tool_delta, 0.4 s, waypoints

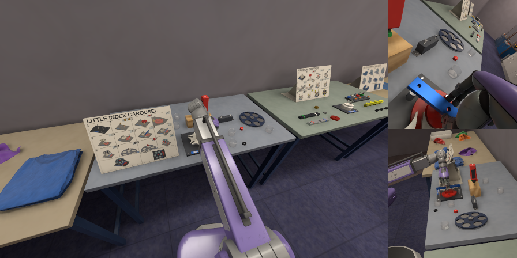R 105 559 604, -4 100 -1, 96 4 27, 20, tips 15 29 122, 23 64 123, 7 64 123, -8 28 65, -17 31 56. Base. Camera 644, 0 67 74, 100 0 0

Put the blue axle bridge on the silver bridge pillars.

R501501505500500500485t501511497i499495499m500495498r500500499l500500501 B500500500
